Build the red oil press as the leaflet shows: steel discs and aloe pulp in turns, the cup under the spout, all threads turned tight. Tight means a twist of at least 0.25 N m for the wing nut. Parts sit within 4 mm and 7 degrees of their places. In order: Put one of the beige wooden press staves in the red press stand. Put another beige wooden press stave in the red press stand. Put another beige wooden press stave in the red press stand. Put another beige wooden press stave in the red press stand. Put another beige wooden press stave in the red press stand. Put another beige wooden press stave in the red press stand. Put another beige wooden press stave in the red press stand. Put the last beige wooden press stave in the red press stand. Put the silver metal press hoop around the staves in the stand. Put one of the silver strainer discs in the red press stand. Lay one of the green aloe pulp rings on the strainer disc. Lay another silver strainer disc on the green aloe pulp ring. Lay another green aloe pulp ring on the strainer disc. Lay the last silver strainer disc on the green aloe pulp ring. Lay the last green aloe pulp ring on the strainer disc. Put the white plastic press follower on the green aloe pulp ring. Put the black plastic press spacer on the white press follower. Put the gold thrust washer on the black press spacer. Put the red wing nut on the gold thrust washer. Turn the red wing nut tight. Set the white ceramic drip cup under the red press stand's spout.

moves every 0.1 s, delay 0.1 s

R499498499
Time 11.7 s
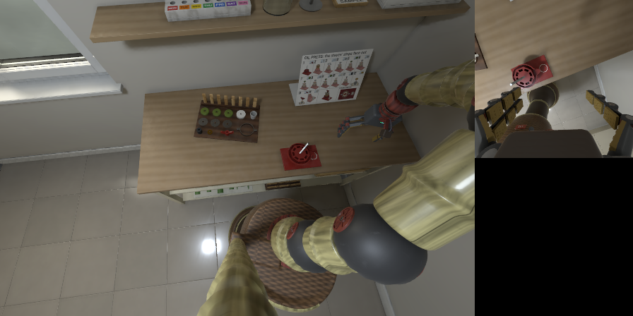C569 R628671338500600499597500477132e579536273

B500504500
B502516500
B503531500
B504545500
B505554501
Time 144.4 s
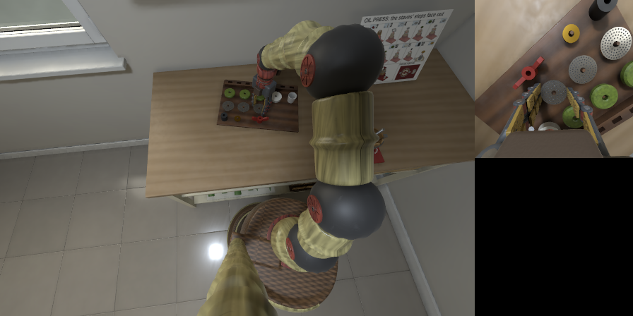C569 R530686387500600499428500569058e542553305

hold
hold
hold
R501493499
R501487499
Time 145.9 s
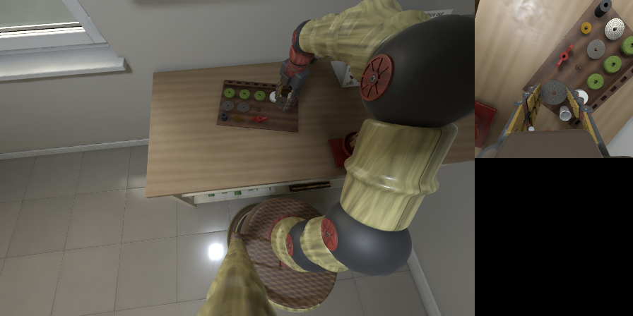C569 R557657372499600500443499582057e555535280

R554478470500512499500
R555478470500512499500
R555478470499512499500
R555478469499512499500
R555478470499512499500
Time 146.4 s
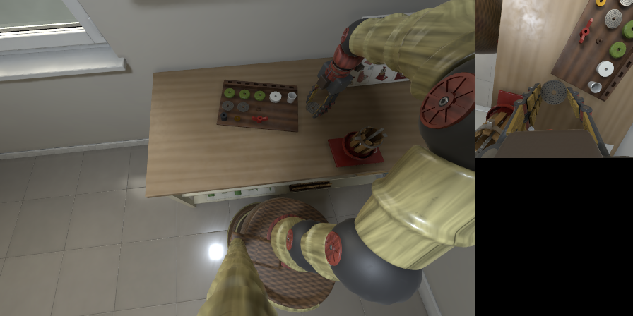C569 R582648359499600500460499592057e560531269

R555478469499512499500
R555479470499512499500
R555479470499512499500
R554479470499512499500
R552479471499511499500
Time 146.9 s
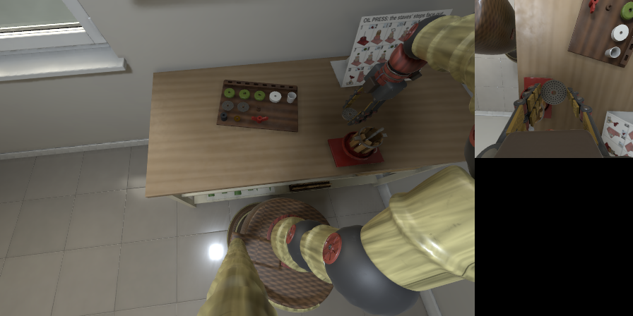C569 R609637344499600500481500598057e564528259

R545482474499510499500
R537487479499508499500
R527496485500506498500
R519505489500504499500
R509511493
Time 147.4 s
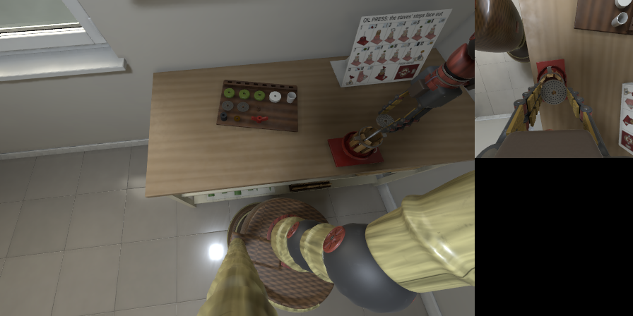C569 R630630333499600500497500600057e567528257

R503510498
R500505499
hold
R499498499
hold
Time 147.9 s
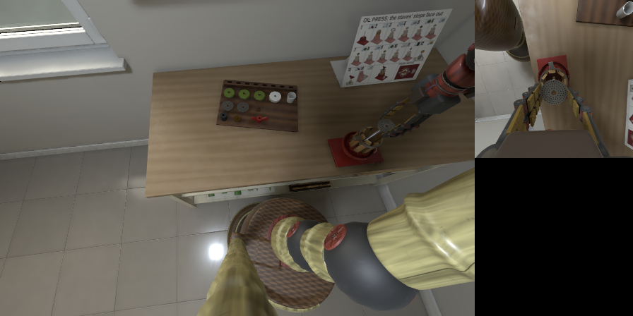C569 R632634331499600499499500600057e569529257

hold
hold
R498499499
hold
R498498499
hold
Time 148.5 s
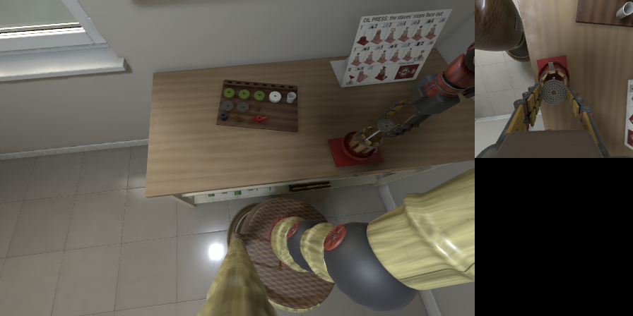C569 R632635331499600500499500600057e569529257

R499498500
hold
R499500499
R499503499
R499506499
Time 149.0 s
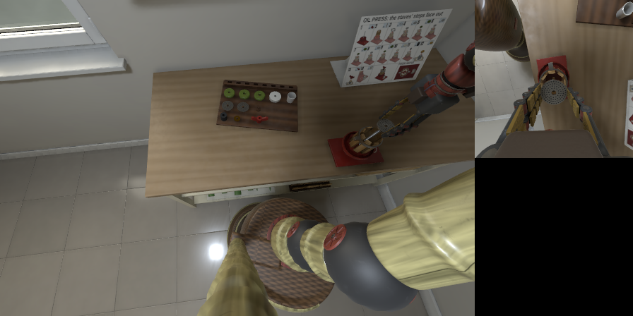C569 R632635331499600500499500600057e569529258

R500507499
R499507498
R499506498
R499504499
hold
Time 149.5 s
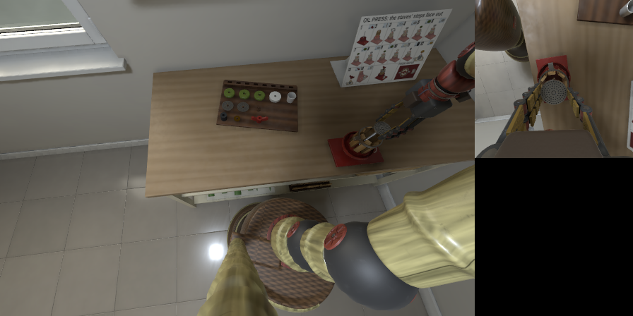C569 R632639331499600500499500600057e570529259

hold
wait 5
R499502498
R499506498
R499513499
R499518499
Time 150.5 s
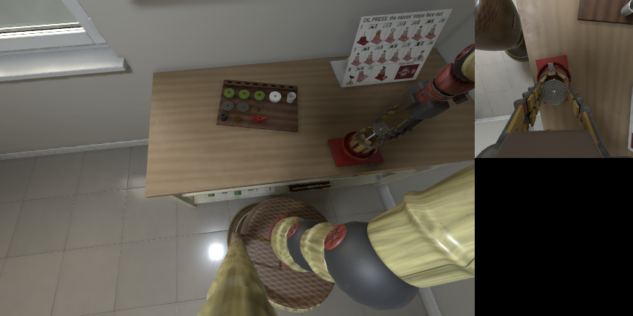C569 R632641331499600500499500600057e571530260

R499517499
R499511499500500499512
R499504499
hold
R499498499
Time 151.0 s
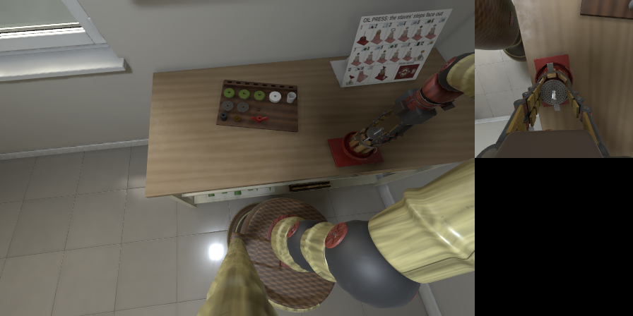C569 R632648331500600499499501600059e572531261

hold
hold
hold
hold
R499493499
R499488499
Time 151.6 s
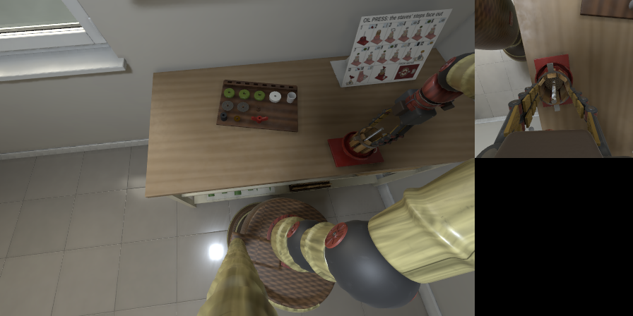C569 R632648331500600499499501600069e572531261

R495484500500501500500
R488485501
R477489505
R466495508500501500500
R455500513
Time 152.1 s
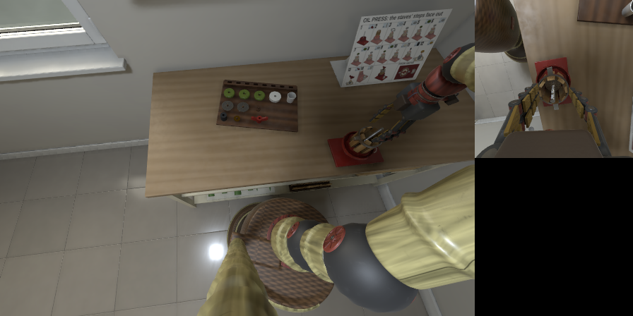C569 R627642332500600499499501600069e568529258

R447501518500502501500
R443504524500502501500
R443507529500502501500
R446510533501502501500
R448512536501502501500
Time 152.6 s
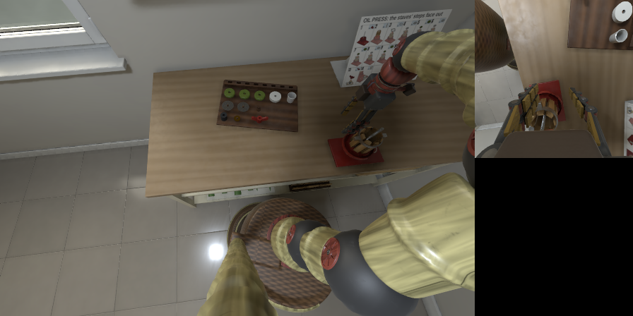C569 R602644343500600499503501600069e562529259

R451514538
R452515540501501501500
R454516542501502501500
R455517542
R456518542501501501500
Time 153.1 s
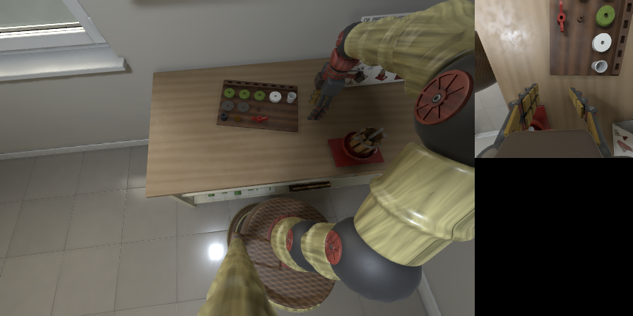C569 R574653365501600498506501600069e558534277

R456518542501501501500
R456517542501502501500
R456517543
R456517543501501501500
R457517542501501501500
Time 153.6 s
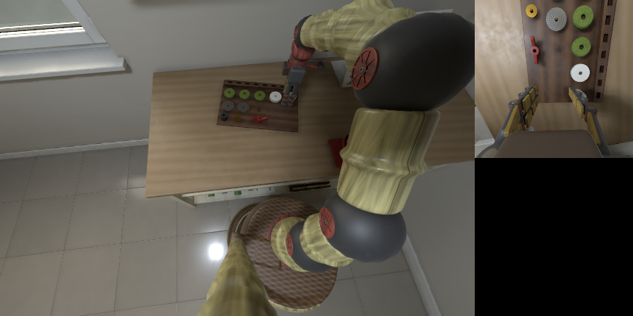C569 R551662386501600498508502600069e551545298

R459516539502501501500
R464515535502501501500
R473514526
R482516518501501501500
R491515509
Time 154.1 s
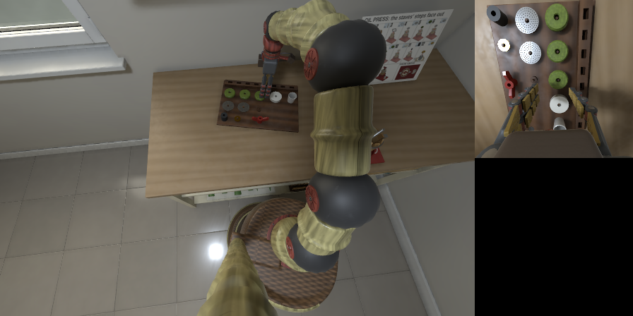C569 R534670403501600498510501600069e544555310

R497512503
R501505500
hold
hold
hold
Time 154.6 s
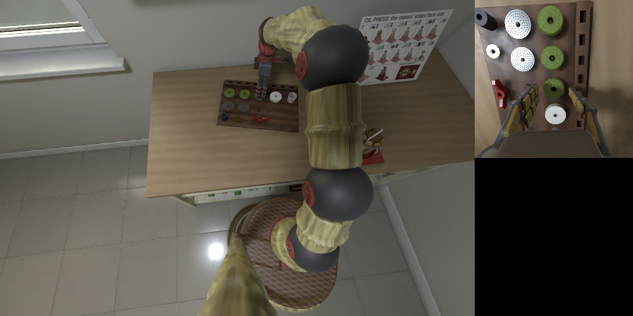C569 R531676406500600499511501599069e543558313

hold
hold
R502498499
hold
R502498499
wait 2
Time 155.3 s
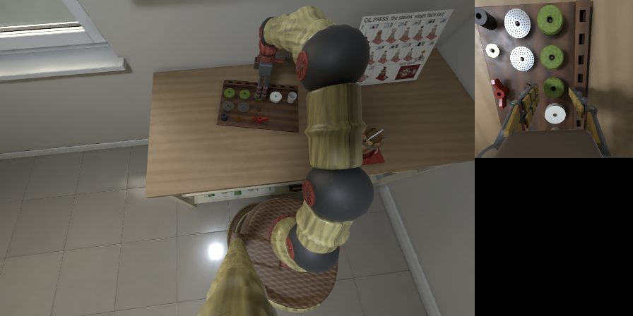C569 R532676406500600499510501599069e543558313

hold
R501502498
R501507498
R501514498
R501517499
R502516498
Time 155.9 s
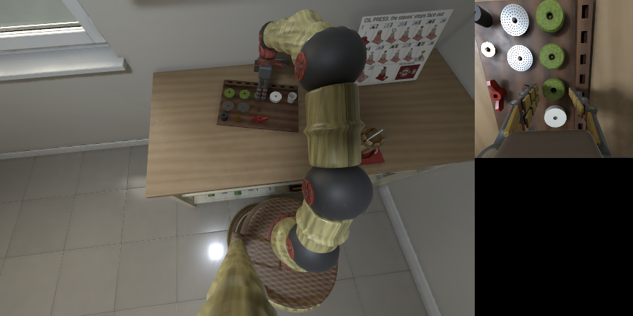C569 R532681405500600499510501599069e543561315

R502510499
R501503498
hold
R500498498
R501499499500500501485
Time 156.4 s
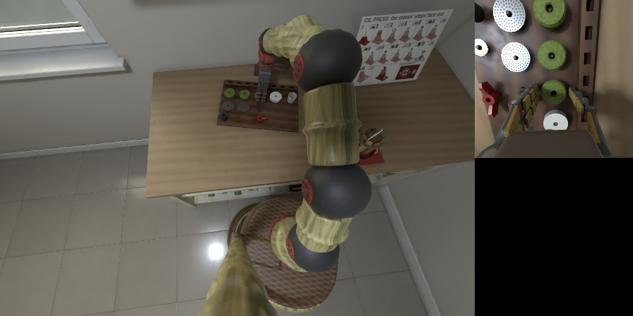C569 R532684405500600499510501599069e543562316

R501499499
hold
hold
hold
hold
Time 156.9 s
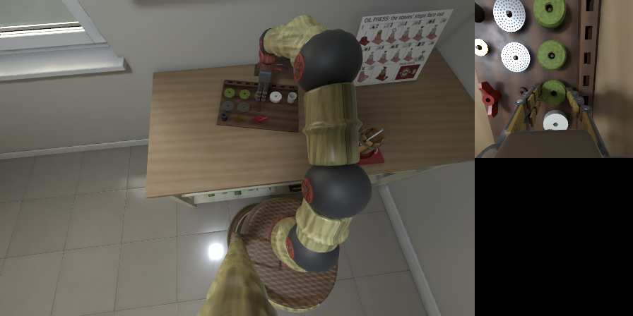C569 R532685405499600499510501599056e543562316

R501498499500500500497
hold
hold
R500493499
R501487498
R505480495
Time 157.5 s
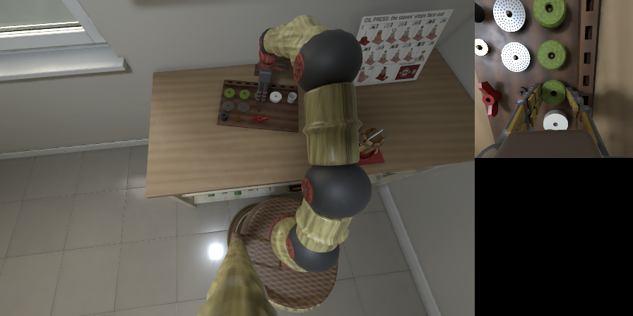C569 R532683405499600499510501599055e543561315

R511477491
R522476484
R532478476
R542477469
R547475464
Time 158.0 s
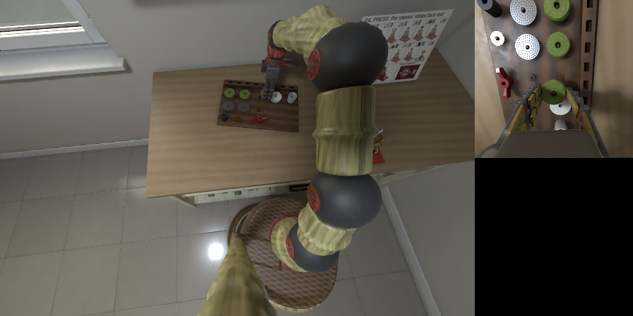C569 R542673398499600499510501599055e550551305

R549473462
R550473462
R550473462
R550473462
R550473462
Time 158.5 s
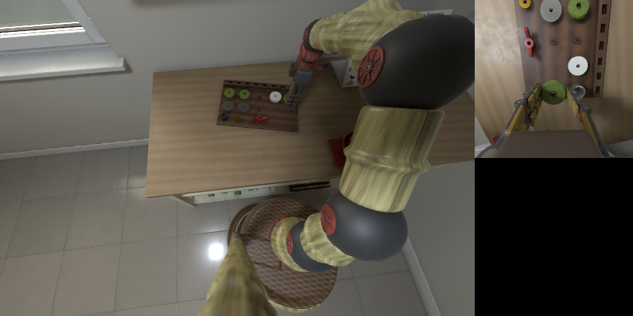C569 R567660379498600500510500599055e559539287

R550473462
R551474462499500499500
R551474462
R551473462
R550473462
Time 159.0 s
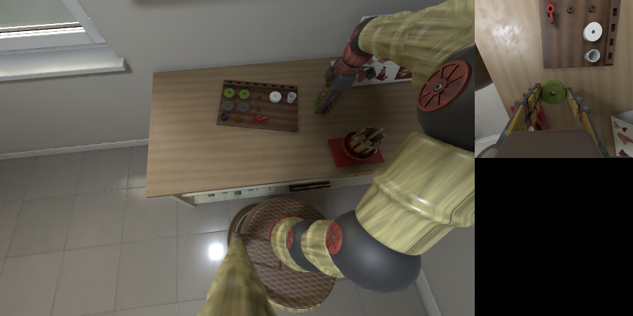C569 R590649363499600500510500599055e563533273

R550473462
R551474462
R551473463
R549474464
R543477467
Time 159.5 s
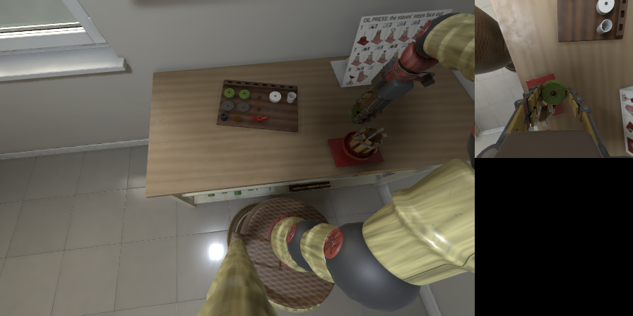C569 R617635342498600500510500599055e566529259

R535482472
R526492480
R518502486
R509510493500500499500
R503510497
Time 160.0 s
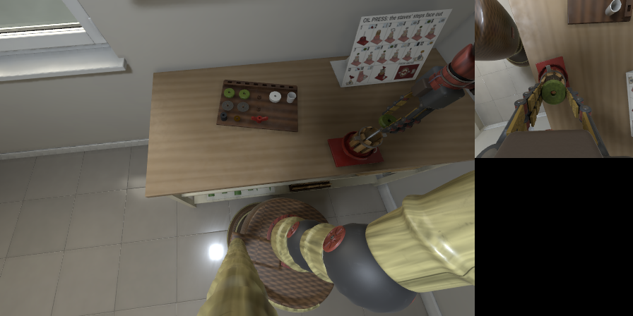C569 R632631331498600499510501599055e568529257

R500506498
R499501498
hold
hold
hold
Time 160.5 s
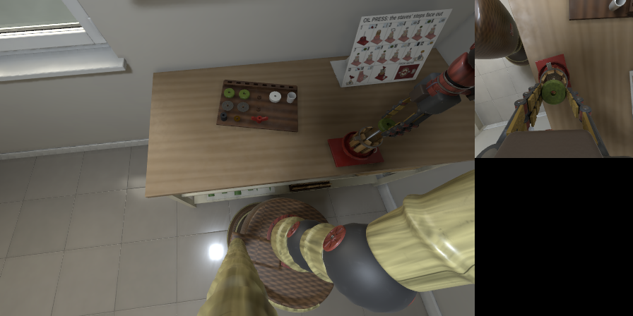C569 R632633331499600500510500599055e569529257

hold
R498499500
hold
hold
R499498499
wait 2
R499501499
R500504499
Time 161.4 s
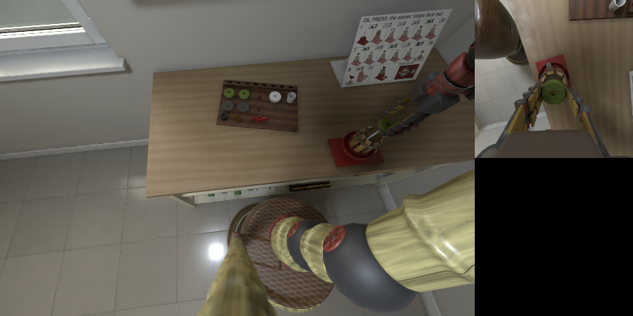C569 R632634331499600500510500599055e569529257

R500507499
R500506499
R499505499
R499504499
hold
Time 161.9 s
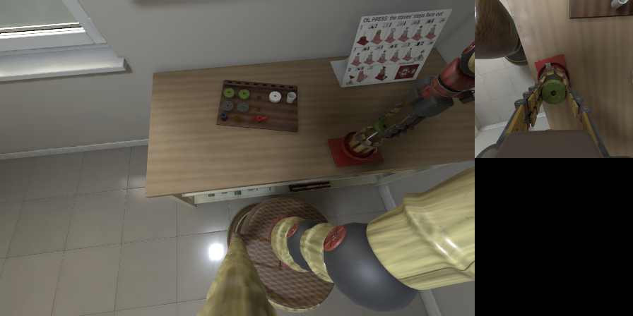C569 R632637331499600500510501599055e569529258

hold
hold
R499503499
R499509499
R499516498
R499520498
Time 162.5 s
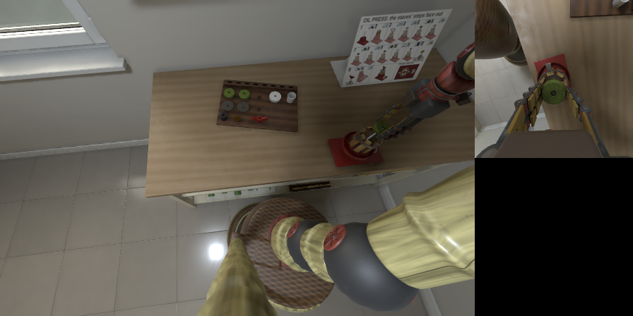C569 R632641331499600500510500599055e571530259

R499519498
R499512499500500499512
R499505499
hold
Re504498505
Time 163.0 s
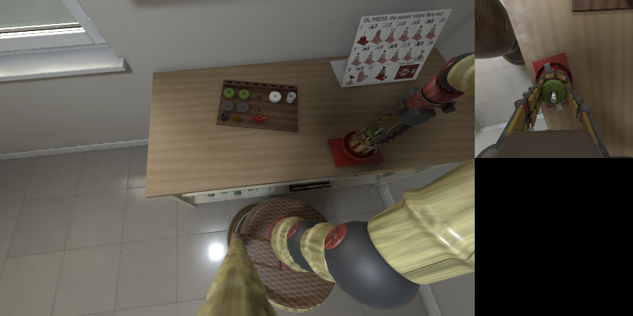C569 R632648331500600499510501599056e572531261

hold
hold
hold
hold
R500494499
R499487499
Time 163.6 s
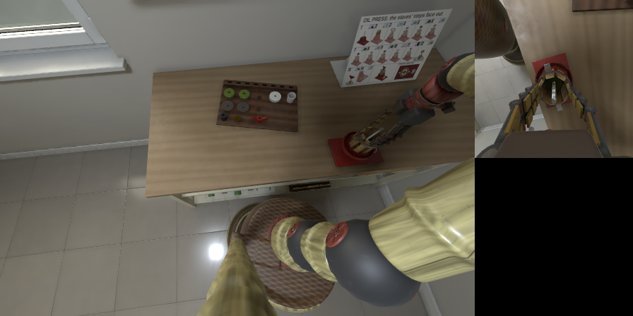C569 R632648331500600499510501599068e572531261

R497476500500499500500
R493469502500499500503
R486470507500498500500
R476477511500496500500
R465490517500494501500
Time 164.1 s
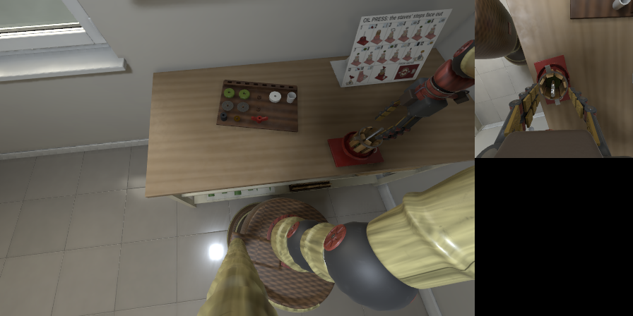C569 R628636333500600499508501600069e567528258

R455502521500493501500
R448512524500493501500
R445516525500492500500
R443518525501491500500
R443518525501491501500
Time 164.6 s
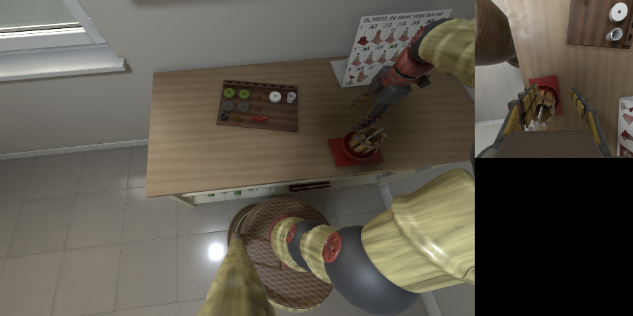C569 R604640345500600499495501600071e562529260

R444518525501492501500
R444518526501492501500
R444519526501491502500
R444518526500491502500
R445518526501491501500
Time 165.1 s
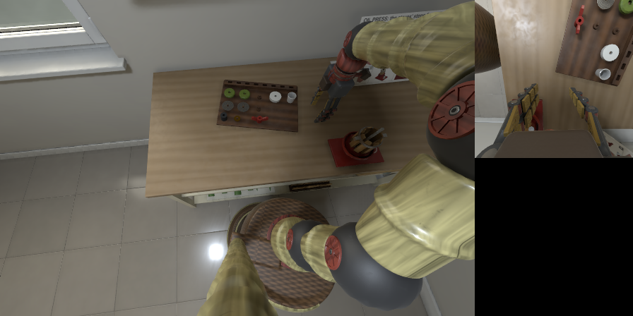C569 R578649357500600499481501598071e559531268

R445518526501492501500
R445518525501492501500
R445518526501491502500
R445518526501491502500
R445518526501491501500
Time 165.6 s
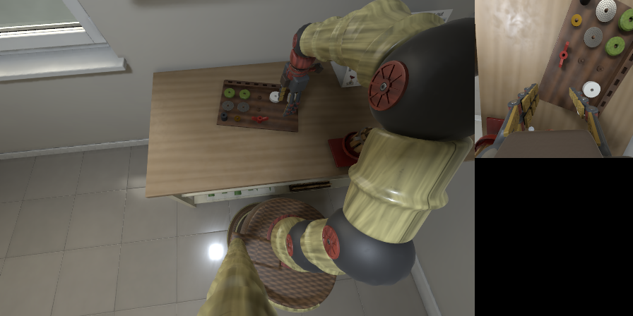C569 R547660372500600499465501594071e549538285

R445518526501492501500
R446518525501492501500
R449517523501492502500
R455516521501493502500
R466515516501495501500
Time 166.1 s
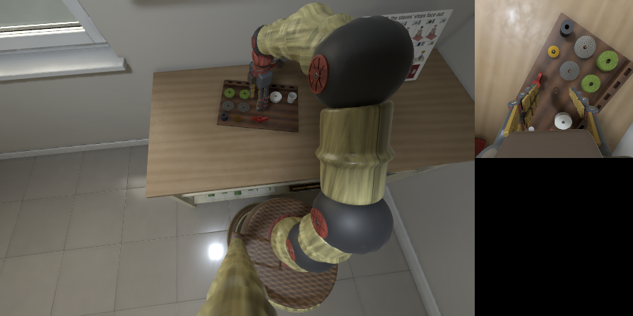C569 R522668384500600499453501588071e540545296

R477516511501496501500
R489515505
R497512501
R501505500
hold
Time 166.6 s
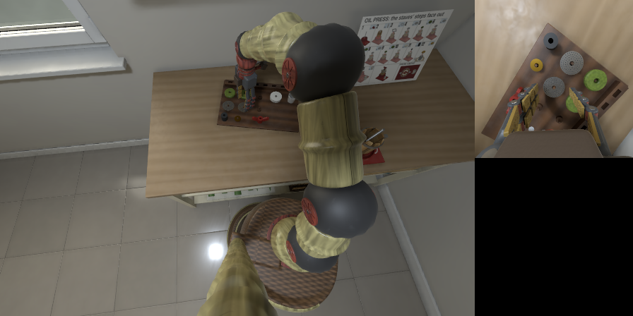C569 R511677389499600499448501585071e535552304

hold
hold
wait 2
R502498499
hold
hold
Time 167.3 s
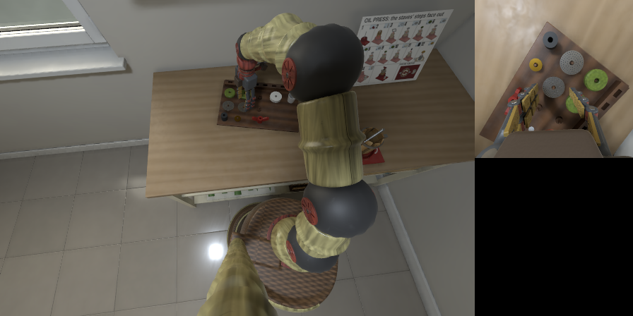C569 R511677389499600499448500585071e535552304

hold
R501502498
R501507498
R500513498
R500516499
R500515499
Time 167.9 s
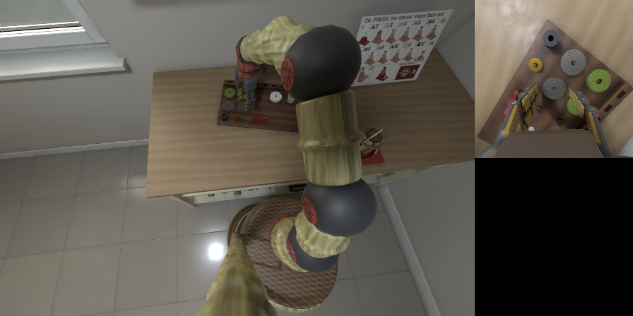C569 R511680389499600499448500585071e534553305

R501510499
hold
R501500498
hold
R500498499500500500476
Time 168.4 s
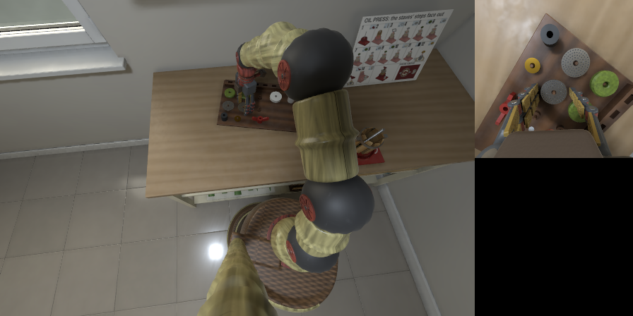C569 R511686389499600499448500585071e534555307

hold
R501498499
hold
hold
hold
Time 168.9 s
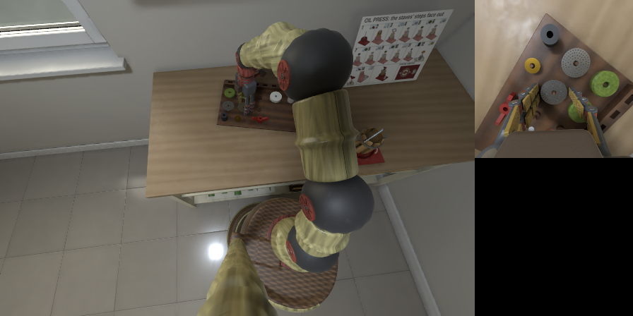C569 R511686389499600499448500585066e534555307

hold
hold
hold
hold
hold
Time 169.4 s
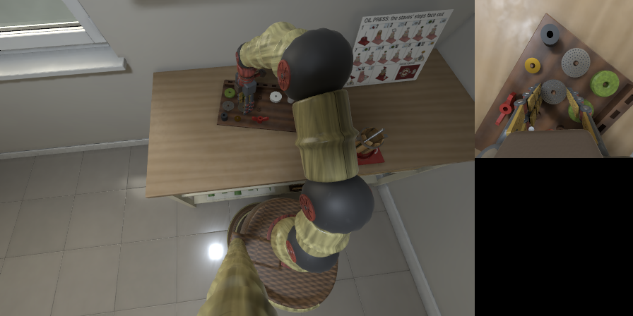C569 R511686389499600499448500585056e534555307

hold
R500493499
R501487498
R504477497
R510471495500501500500
R521470490500503500500
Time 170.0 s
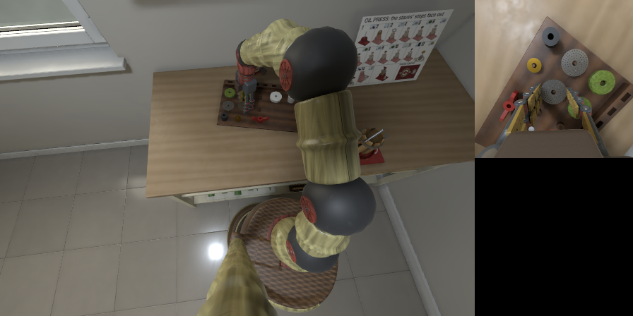C569 R512681389499600499448500585056e535553305

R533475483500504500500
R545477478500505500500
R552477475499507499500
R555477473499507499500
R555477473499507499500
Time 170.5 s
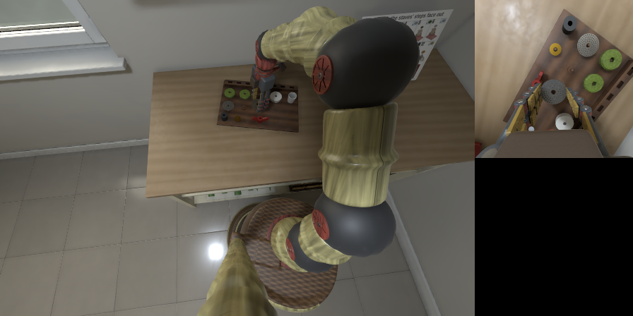C569 R529669381499600500455500589056e544543293

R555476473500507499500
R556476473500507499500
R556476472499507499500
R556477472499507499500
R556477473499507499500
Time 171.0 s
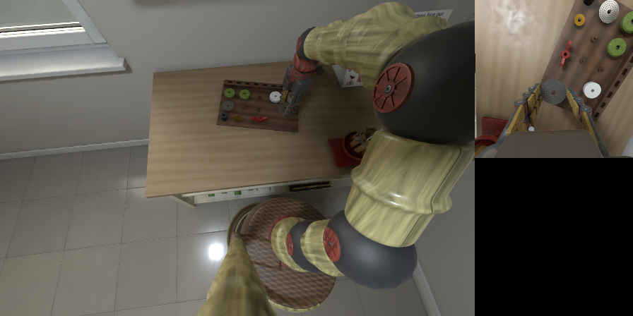C569 R560657366499600500467500594057e556533275

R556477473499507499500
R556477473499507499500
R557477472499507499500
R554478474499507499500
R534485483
